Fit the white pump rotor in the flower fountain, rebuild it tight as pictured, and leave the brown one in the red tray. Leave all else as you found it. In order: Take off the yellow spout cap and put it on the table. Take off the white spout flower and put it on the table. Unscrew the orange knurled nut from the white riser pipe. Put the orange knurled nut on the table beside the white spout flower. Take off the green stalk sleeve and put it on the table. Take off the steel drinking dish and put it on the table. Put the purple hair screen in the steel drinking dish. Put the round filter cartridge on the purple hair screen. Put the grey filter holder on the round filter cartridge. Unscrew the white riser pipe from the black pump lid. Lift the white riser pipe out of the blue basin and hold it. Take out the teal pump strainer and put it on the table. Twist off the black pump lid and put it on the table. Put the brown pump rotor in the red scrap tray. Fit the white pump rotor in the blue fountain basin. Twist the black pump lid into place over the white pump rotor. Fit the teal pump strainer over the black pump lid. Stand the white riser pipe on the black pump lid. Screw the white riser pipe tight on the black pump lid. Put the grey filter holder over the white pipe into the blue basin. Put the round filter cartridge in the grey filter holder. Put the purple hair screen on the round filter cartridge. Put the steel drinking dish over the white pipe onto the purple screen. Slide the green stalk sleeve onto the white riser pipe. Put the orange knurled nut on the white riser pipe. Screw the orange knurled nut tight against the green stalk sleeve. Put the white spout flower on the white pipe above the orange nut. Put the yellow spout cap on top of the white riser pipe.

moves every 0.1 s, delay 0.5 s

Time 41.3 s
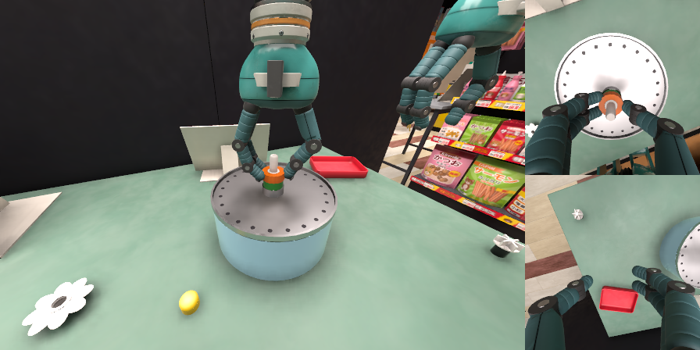C530 R564514318500600500402500481055t500464646i512535647m488535647e623458271 L502529305500600500600500495024t500521645i512479646m488479646e432461281 E489530

L499500500500443500500
L499499500500443500500
L499500500500443499500
L499500500500443499500
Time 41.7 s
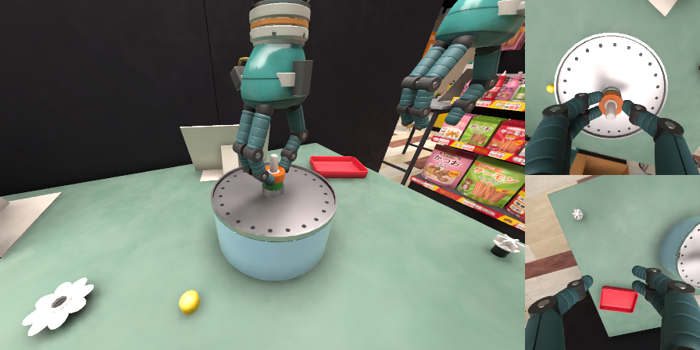C530 R564514318500600500402500481055t500464646i512535647m488535647e623458271 L502529305500600500568500573024t500521645i512479646m488479646e432461281 E489530

L499499499499443500500
L499499499499443500500
L500498499500442500500
L500497499500447500500e501492499
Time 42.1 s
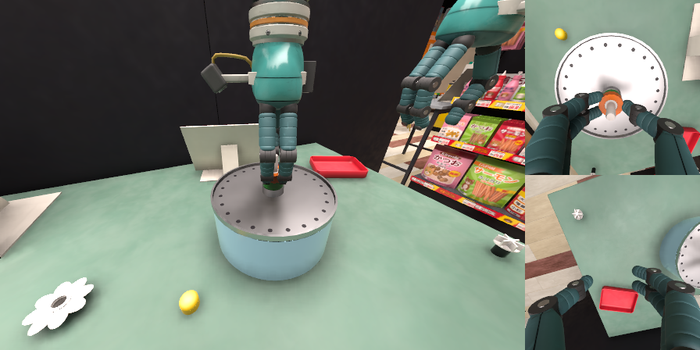C530 R564514318500600500402500481055t500464646i512535647m488535647e623458271 L502529306500600500488500599024t500521645i512479646m488479646e432459281 E489530

L500498500500468500500
L500498500500489500500
hold
hold
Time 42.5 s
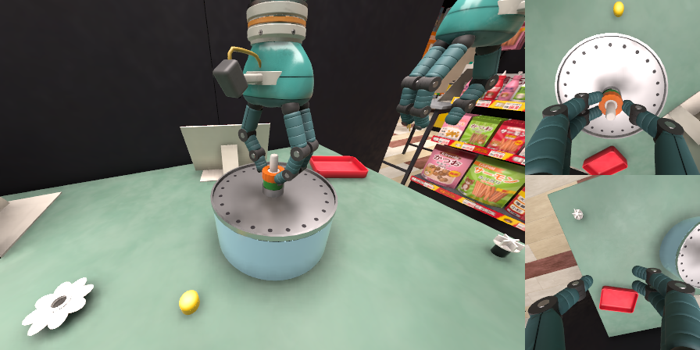C530 R564514318500600500402500481055t500464646i512535647m488535647e623458271 L501529305500600500416500554024t500521645i512479646m488479646e431458281 E489530

L500500500500500500500
hold
hold
hold
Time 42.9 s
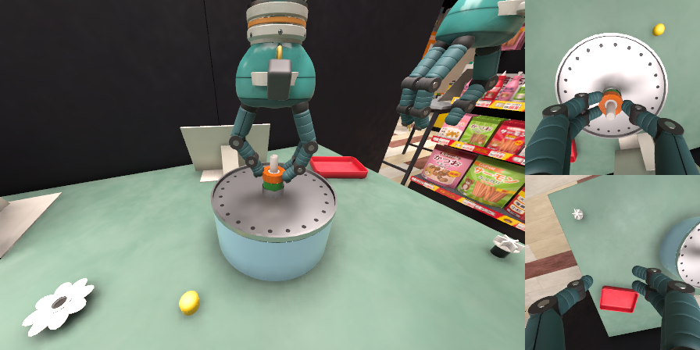C530 R564514318500600500402500481055t500464646i512535647m488535647e623459271 L501529305500600500400500506024t500521645i512479646m488479646e432457280 E489530

L500500500
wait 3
Lt500485495
Lt500493498i500506498m500506498
Lt500501500i500499500m500499500
Lt500501500i500498500m500498500
Lt500502500i500497500m500497500
Lt500503500i500496500m500496500
Lt500506500i500495500m500495500
Li500497500
Lm500498500
hold
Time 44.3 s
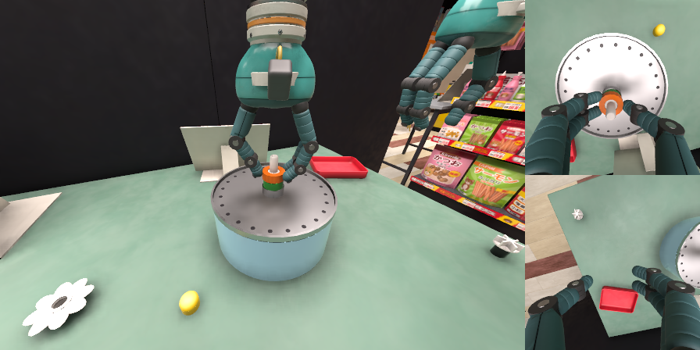C530 R564514318500600500402500481055t500464646i512535647m488535647e623459271 L501529305500600500400500506028t500523645i512477646m488477646e432457280 E489530

hold
L500500500500515500500
L501500500500537500500
L501500500501550500500
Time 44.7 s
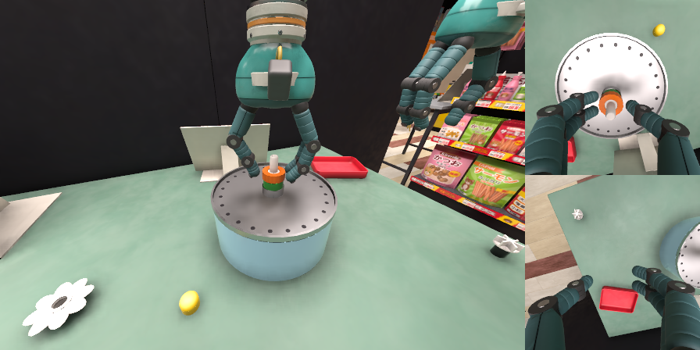C530 R564514318500600500402500481055t500464646i512535647m488535647e623459271 L501529305500600500400500506039t500528645i512473646m488472647e432457280 E489530

L500500500501554500500
L500500501500555500500
L500500501500555500500
L501500500500555500500
L501500500501555500500
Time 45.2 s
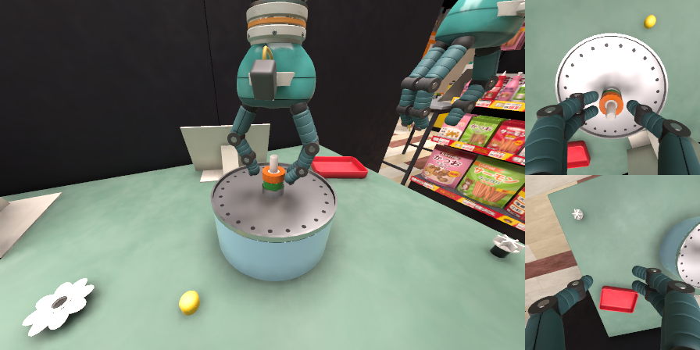C530 R564514318500600500402500481055t500464646i512535647m488535647e623459271 L502529305500600500405500532039t500529645i512473646m488472647e432458280 E489530

L500500500501555500500
L500500500501555501500
L500500500501555501500
L501500500500555500500
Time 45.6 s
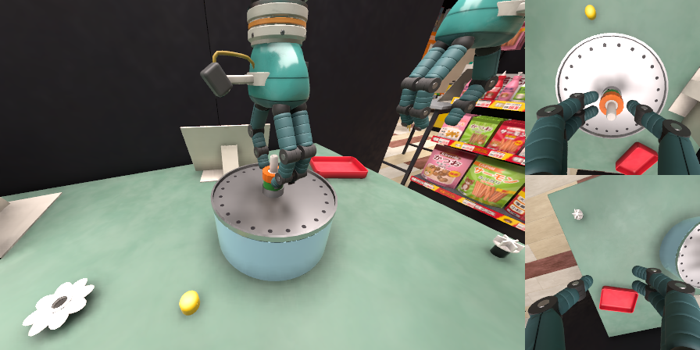C530 R564514318500600500402500481055t500464646i512535647m488535647e623459271 L502529306500600500460500592039t500529645i512473646m488472647e432459280 E489530

L501500499500555500500
L500500499500555500500
L500500499500555500500
L500500500500555500500
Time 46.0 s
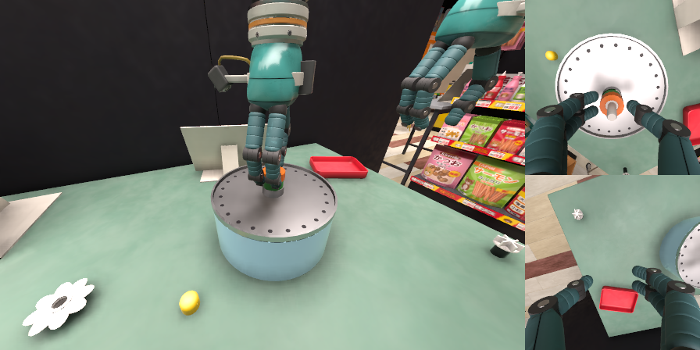C530 R564514318500600500402500481055t500464646i512535647m488535647e623459271 L502529305500600500542500591039t500529645i512473646m488472647e432460280 E489530

L500500500501554500500
L500500499501555500500
L500500499500555500500
L499500500500555500500
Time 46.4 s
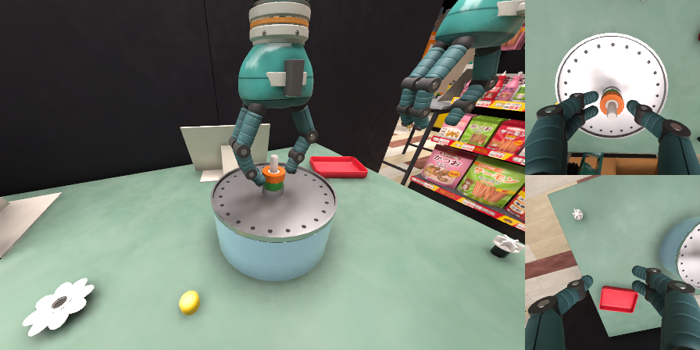C530 R564514318500600500402500481055t500464646i512535647m488535647e623459271 L502529305500600500596500529039t500529645i512473646m488472647e432461280 E489530

L499500500501555500500
L500500500501555500500t500499500i500501500m500501500
L500500500500540501500t500495500i500505500m500505500
L500500500500517501500
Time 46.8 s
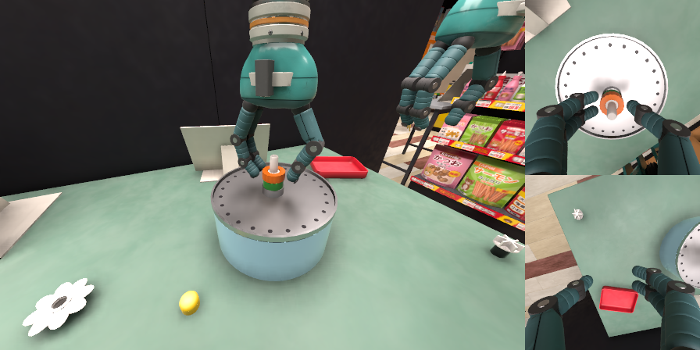C530 R564514318500600500402500481055t500464646i512535647m488535647e623459271 L502529305500600500586500448039t500529645i512473646m488472647e431462280 E489530

L500500500500504500500t500495500i500505500m500505500
Lt500495500i500505500m500505500
Lt500495500i500505500m500505500
Lt500499500i500501500m500501500
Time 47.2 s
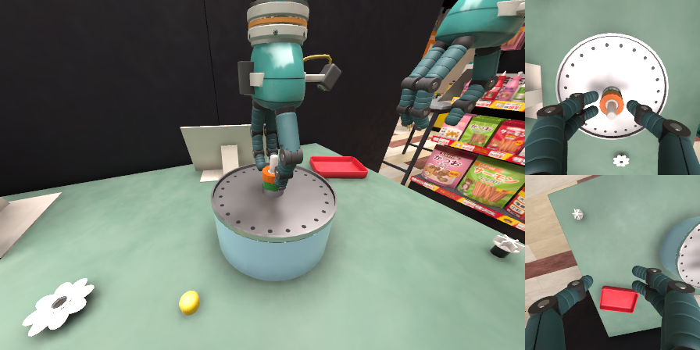C530 R564514318500600500402500481055t500464646i512535647m488535647e623459271 L502529305501600500518500402039t500529645i512473646m488472647e431463280 E489530

Lt500493497i500505498m500505498
L500500500t500487495i500510497m500510497
Lt500482493i500514495m500513495
hold
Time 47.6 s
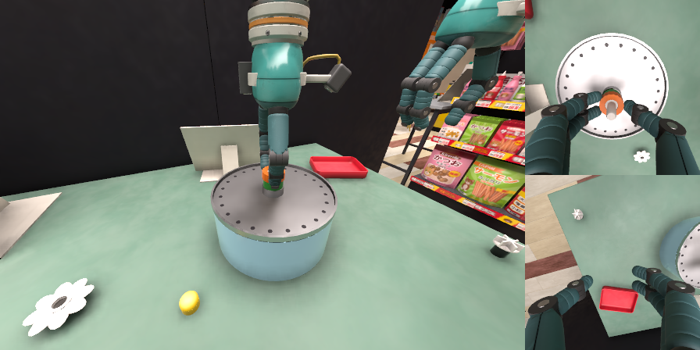C530 R564514318500600500402500481055t500464646i512535647m488535647e623459271 L502529305500600500503500400028t500523646i512478647m488478647e431463280 E489530

L500499500500485500500m500513496
L500499500500463500500
L501499500500450500500
L501499500500446500500e501495500
L500499501500445500500
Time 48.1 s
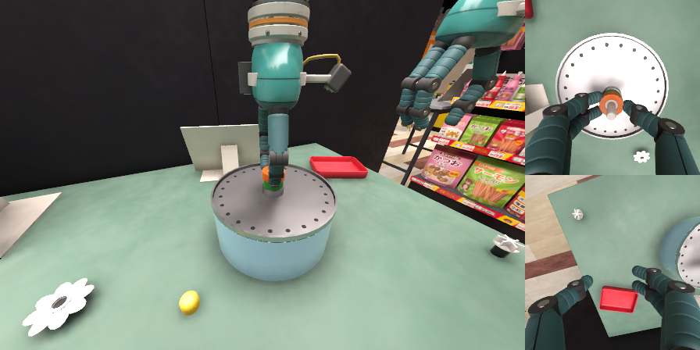C530 R564514318500600500402500481055t500464646i512535647m488535647e623459271 L502529305500600500503500400025t500522645i512479646m488479646e431463280 E489530

L500499501500445499500
L500499501500445499500
L500499500499445500500
L500499500499445500500
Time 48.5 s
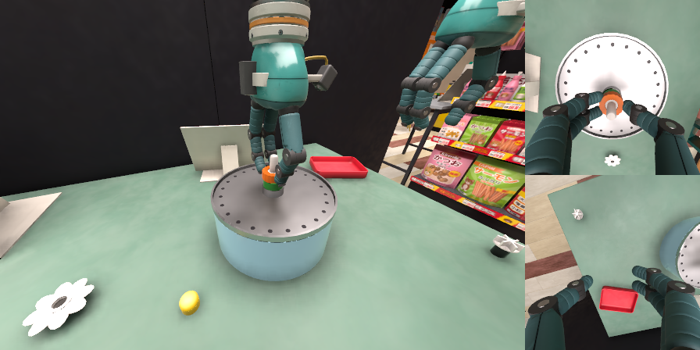C530 R564514318500600500402500481055t500464646i512535647m488535647e623458271 L502529305500600500548500412025t500521645i512479646m488480646e431462280 E489530

L500499501500445500500
L499499501500445500500
L499499500500445500500
L499499500500445500500
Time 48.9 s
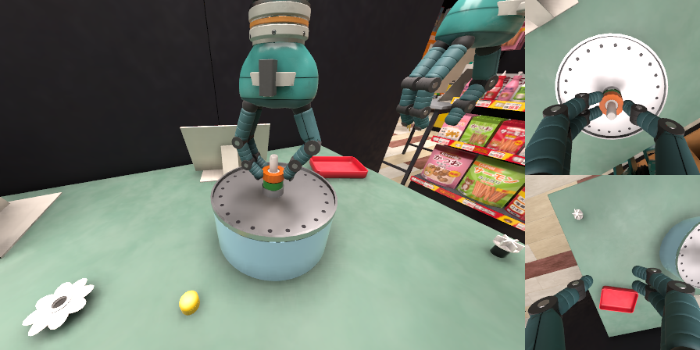C530 R564514318500600500402500481055t500464646i512535647m488535647e623458271 L502529305500600500597500477025t500522645i512479646m488480646e431461281 E489530

L499499500500445500500e500495500
L499499500500445499500
L499499500500445499500
L499499500499445500500
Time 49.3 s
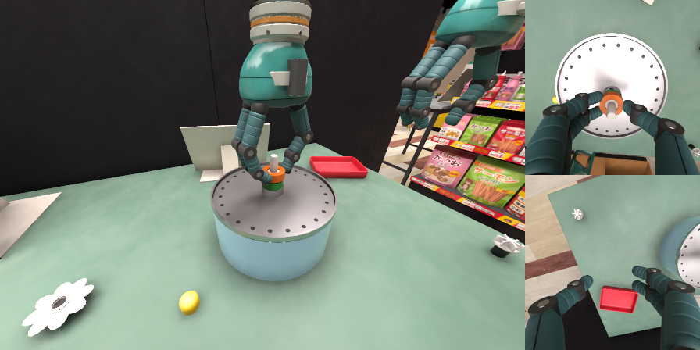C530 R564514318500600500402500481055t500464646i512535647m488535647e623458271 L502529305500600500582500557025t500522645i512479646m488480646e432461281 E489530

L499499500499445500500
L499499499500445500500
L499499499500445500500
L500498499499445500500e501493499
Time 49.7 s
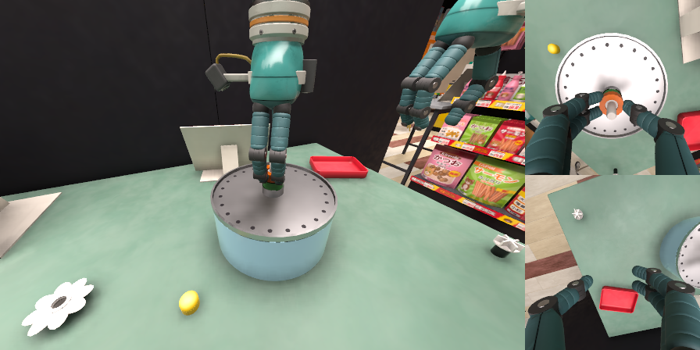C530 R564514318500600500402500481055t500464646i512535647m488535647e623458271 L502529305500600500512500599025t500522645i512479646m488480646e432459280 E489530

L500497499499445500500
L500497499500460500500
L500498500500482500500
hold
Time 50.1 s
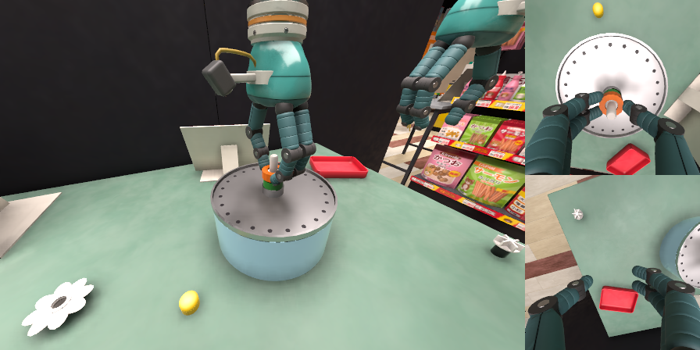C530 R564514318500600500402500481055t500464646i512535647m488535647e623458271 L502529305500600500434500575025t500522645i512479646m488480646e431459280 E489530

hold
Lt500488496i500509497m500509497
Lt500497499i500503499m500503499
Lt500501500i500499500m500499500
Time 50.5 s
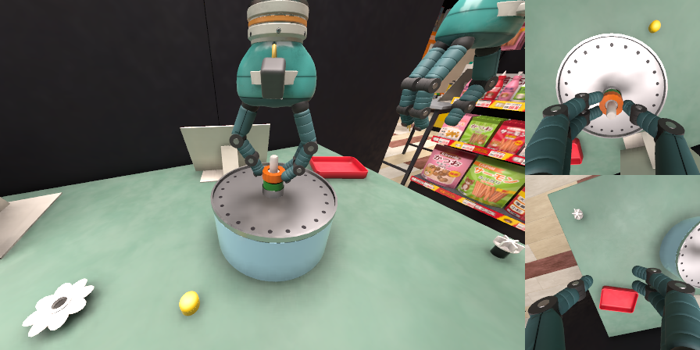C530 R564514318500600500402500481055t500464646i512535647m488535647e623459271 L501529305500600500400500510025t500522645i512479646m488480646e432457280 E489530

Lt500502500i500498500m500498500
Lt500503500i500497500m500497500
Lt500504500i500496500m500495500
Lt500504500i500495500m500495500
hold
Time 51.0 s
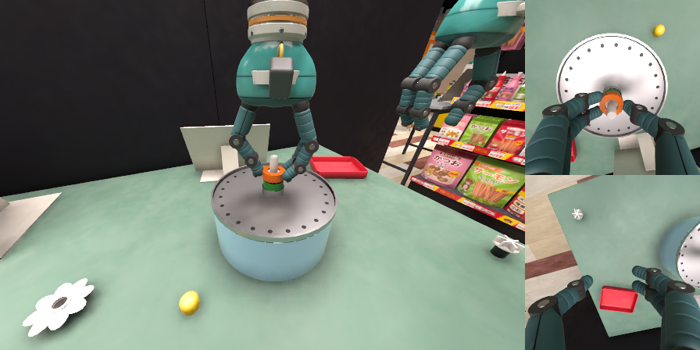C530 R564514318500600500402500481055t500464646i512535647m488535647e623459271 L502529305500600500400500506027t500523645i512479646m488479647e432457280 E489530

Li500498500
Lt500501500
L500500499500505500500
L500501500501526500500
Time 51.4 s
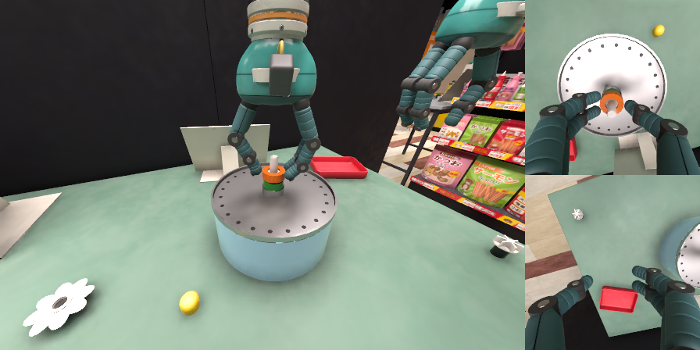C530 R564514318500600500402500481055t500464646i512535647m488535647e623459271 L502528305500600500400500506034t500526645i512475647m488475647e432457280 E489530

L500502501501546500500
L500501500500553500500
L500500500500554500500
L501500501500555500500
L501500501500555500500
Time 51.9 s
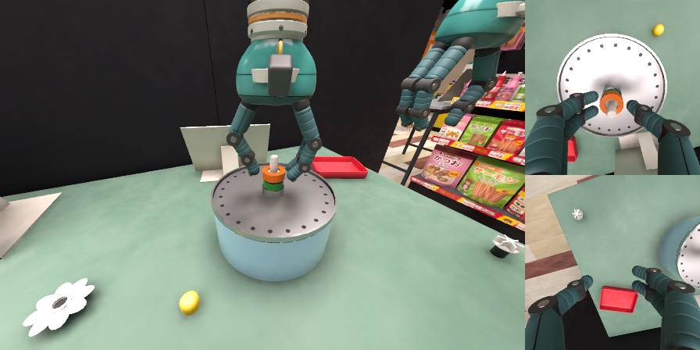C530 R564514318500600500402500481055t500464646i512535647m488535647e623459271 L502528305500600500400500509039t500529645i512472647m488472647e432457280 E489530

L501500500501555500500
L500500500501555500500
L500500500500555500500
L500500500500555500500
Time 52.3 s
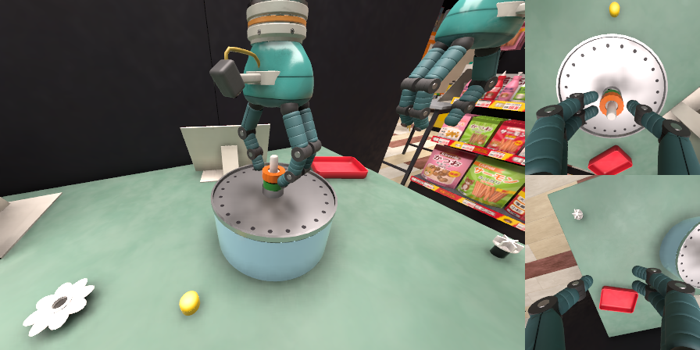C530 R564514318500600500402500481055t500464646i512535647m488535647e623459271 L501529305500600500434500575039t500529645i512472647m488472647e431458280 E489530

L501500499501555500500
L501500499501555500500
L500500500501555500500
L500500500500555500500
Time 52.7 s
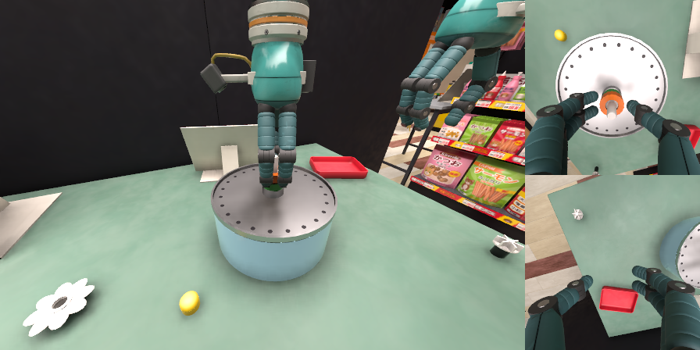C530 R564514318500600500402500481055t500464646i512535647m488535647e623459271 L502529305500600500512500599039t500529645i512472647m488472647e432460280 E489530

L500500499500555501500
L500500499501554500500
L500500499501554500500
L500500500500555500500
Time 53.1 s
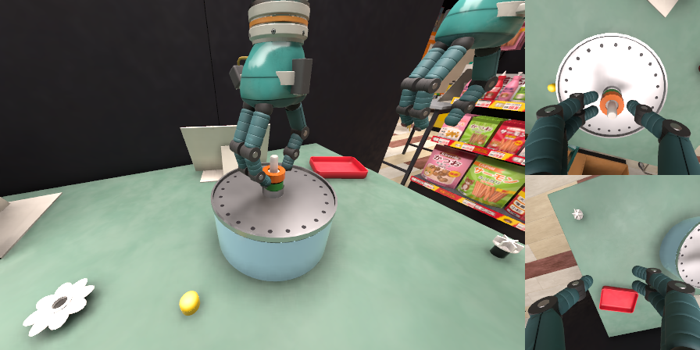C530 R564514318500600500402500481055t500464646i512535647m488535647e623459271 L502529305500600500582500557039t500529645i512472647m488472647e432461280 E489530

L500500500500555500500
L500500500500555500500
L499499500501555500500
L499499500501550500500t500495500i500505500m500505500
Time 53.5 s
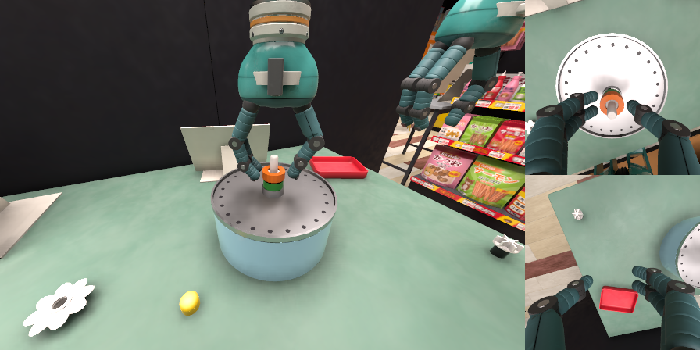C530 R564514318500600500402500481055t500464646i512535647m488535647e623459271 L502529305500600500597500477039t500529645i512472647m488472647e431462280 E489530

L500500500500529501500
L500501500500509501500t500495500i500505500m500505500
L500500500t500495500i500505500m500505500
Lt500495500i500505500m500505500
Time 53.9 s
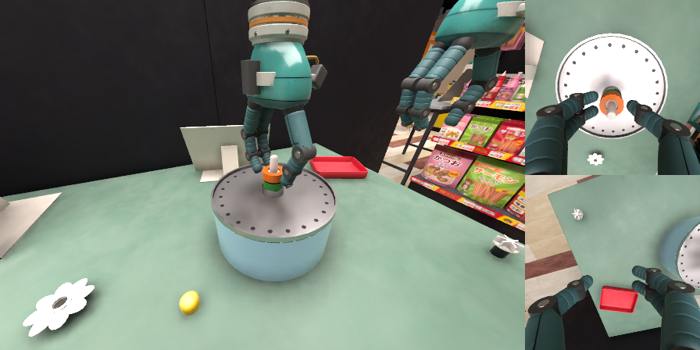C530 R564514318500600500402500481055t500464646i512535647m488535647e623459271 L502529305500600500548500412039t500529645i512472647m488472647e431462280 E489530

Lt500501500i500501500m500502500
Lt500493497i500505498m500505498
Lt500486495i500510497m500510497
L500500500500495500500t500481493i500513495m500513495
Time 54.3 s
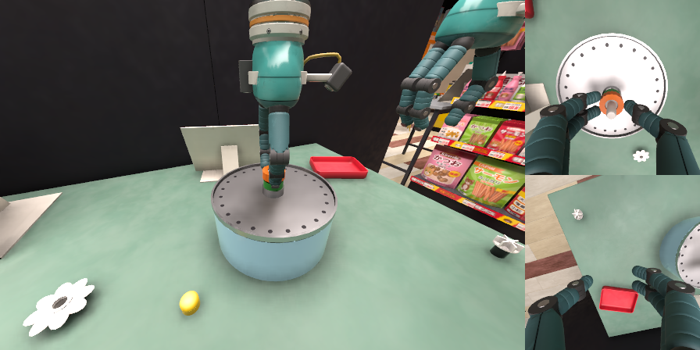C530 R564514318500600500402500481055t500464646i512535647m488535647e623459271 L502529305500600500503500400031t500524645i512477647m488477647e431463280 E489530

L500500500500475499500
L501500500500455499500i500514496m500513496
L501499500499446500500
L501499501499445500500e502495500
L501499501500445500500
L500499501500445500500
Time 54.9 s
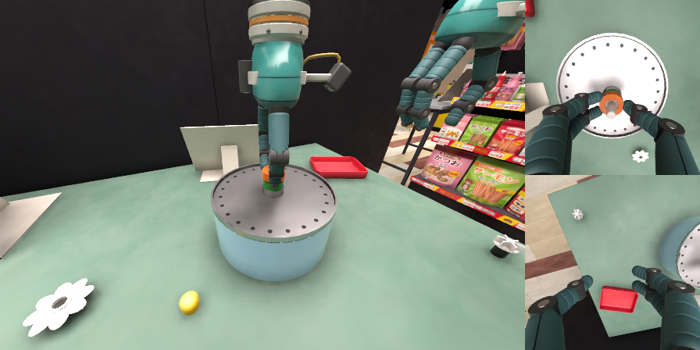C530 R564514318500600500402500481055t500464646i512535647m488535647e623459271 L502529305500600500506500400026t500522645i512479646m488479647e431462280 E489530

L500500501500445500500
L500500501500445500500
L500500501500445500500
L499500501500445499500
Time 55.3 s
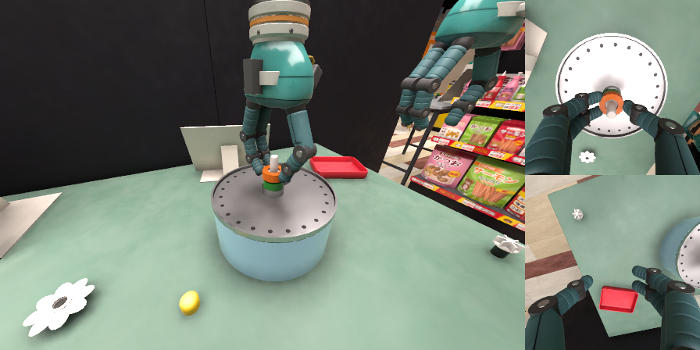C530 R564514318500600500402500481055t500464646i512535647m488535647e623459271 L502529305500600500573500431025t500522645i512479646m488480646e432462280 E489530

L499499501500445499500
L499500501499445500500
L499500500499445500500
L499499500500445500500e500494500
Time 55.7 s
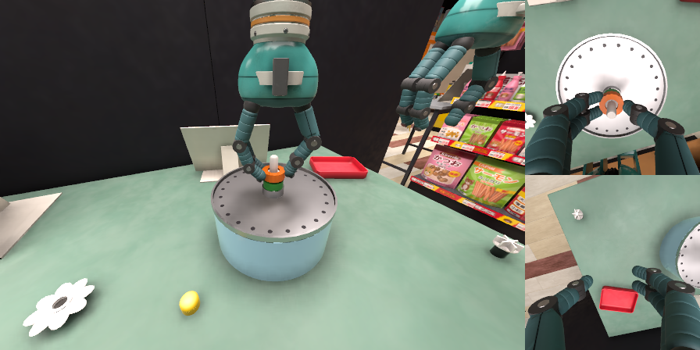C530 R564514318500600500402500481055t500464646i512535647m488535647e623459271 L502529305500600500600500509025t500522645i512479647m488480646e432461280 E489530

L499500500500445500500
L499500500500445500500
L499499500500445500500
L499499500500445500500
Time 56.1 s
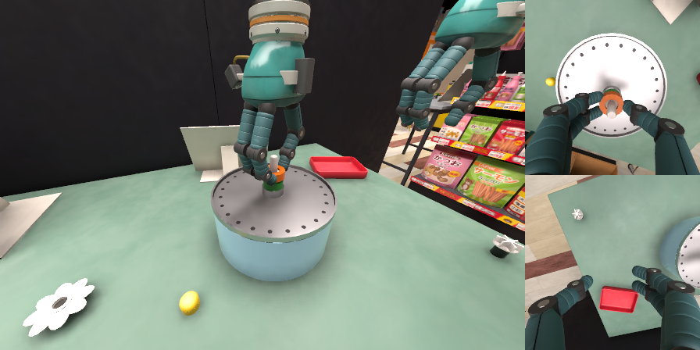C530 R564514318500600500402500481055t500464646i512535647m488535647e623459271 L502529305500600500560500580025t500522645i512479647m488480646e432461280 E489530

L499499499500445499500
L499499499500445499500
L499498499499446500500
L500497499499451500500
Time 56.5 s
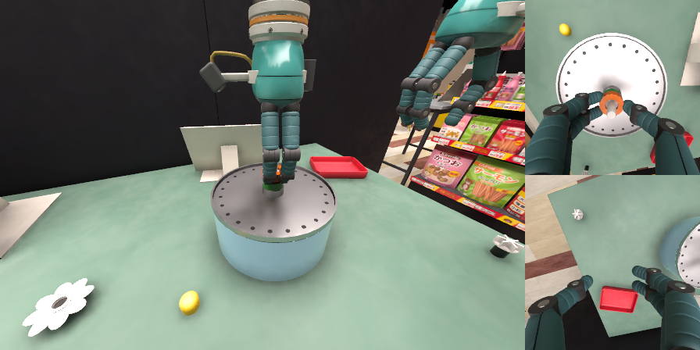C530 R564514318500600500402500481055t500464646i512535647m488535647e623459271 L502529305500600500480500598025t500522645i512479647m488480646e432459280 E489530

L500498499500470500500
hold
L500498500500499500500
hold
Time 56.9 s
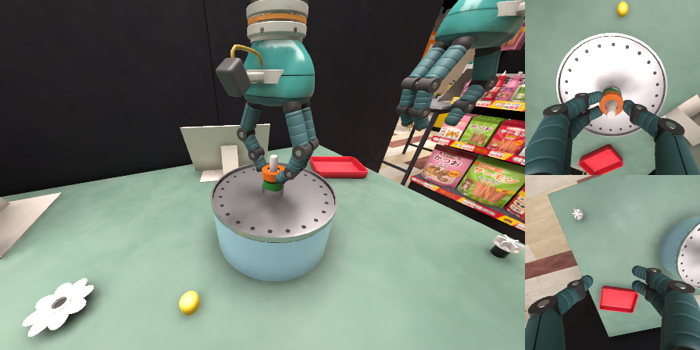C530 R564514318500600500402500481055t500464646i512535647m488535647e623459271 L502528305500600501414500550025t500522645i512479647m488480647e431458280 E489530

L500500500
hold
hold
hold
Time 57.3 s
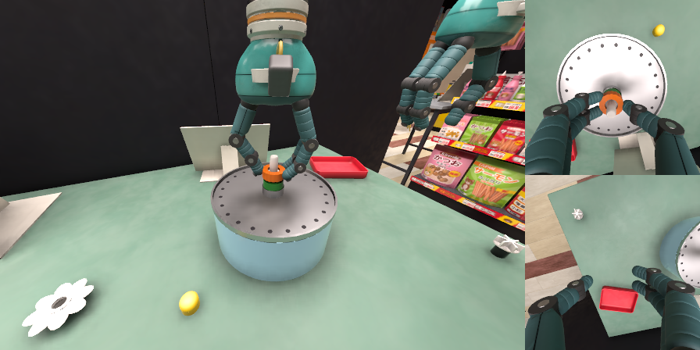C530 R564514318500600500402500481055t500464646i512535647m488535647e623459271 L501528305500600500400500506025t500522645i512479647m488479647e431457280 E489530

L500500500
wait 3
Lt500485495i500513496m500512496
Lt500493498i500506498m500505498
Lt500501500i500499500m500499500
Lt500502500i500498500m500498500
Lt500503500i500497500m500497500
Lt500503500i500496500m500496500
Lt500505500i500495500m500494500
Lm500496500
Lt500502500i500498500
hold
L500500500500501500500
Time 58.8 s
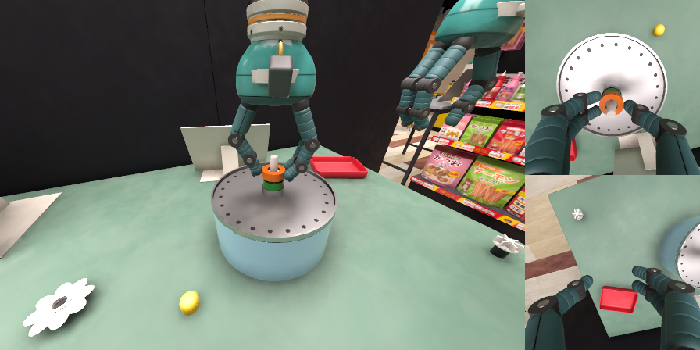C530 R564514318500600500402500481055t500464646i512535647m488535647e623459271 L501528305500600500400500506031t500525645i512476647m488477647e432458280 E489530

L500500500500517500500
L501500500500539500500
L501500500500551500500
L500500500501554500500
L500500500501555500500
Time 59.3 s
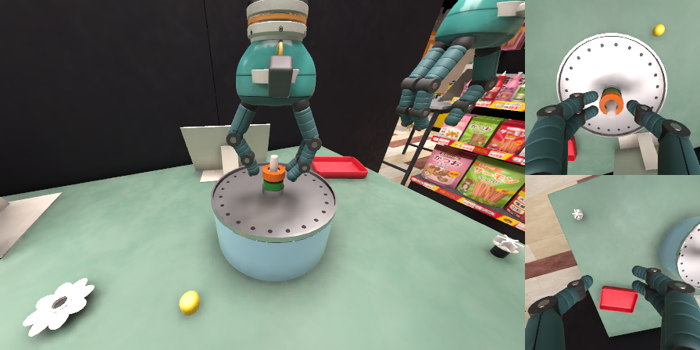C530 R564514318500600500402500481055t500464646i512535647m488535647e623459271 L501528305500600500400500506039t500529646i512472647m488472647e432458280 E489530

L500500500500555500500
L501500500500555501500
L501500500501555501500
L501500500501555500500
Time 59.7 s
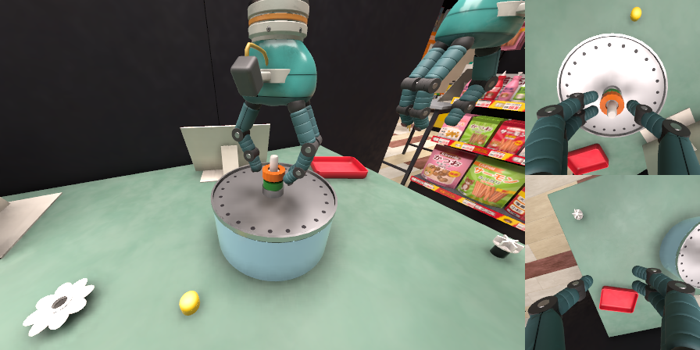C530 R564514318500600500402500481055t500464646i512535647m488535647e623459271 L502528305500600500415500553039t500529646i512472647m488472647e432459280 E489530

L500500500500555500500
L500500500500555500500
L501500500500554500500
L501500500500555500500
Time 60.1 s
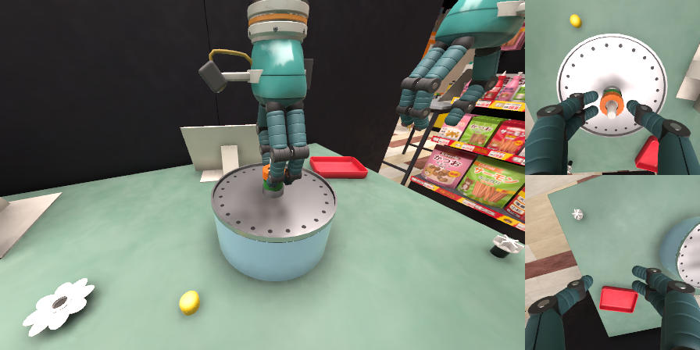C530 R564514318500600500402500481055t500464646i512535647m488535647e623459271 L502528305500600500483500598039t500529646i512472647m488472647e432460280 E489530

L500500499500555500500
L500500499501555500500
L500500499501555500500
L500500499500554500500
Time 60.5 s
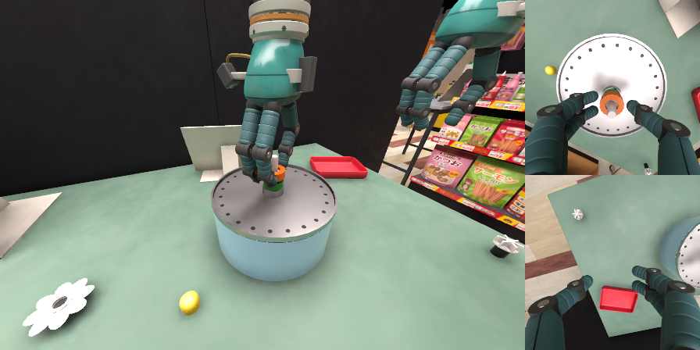C530 R564514318500600500402500481055t500464646i512535647m488535647e623459271 L502528305500600500562500578039t500529646i512472647m488472647e432461280 E489530

L500500500500555500500
L500500500501555500500
L499500500501555500500
L499500500500555501500
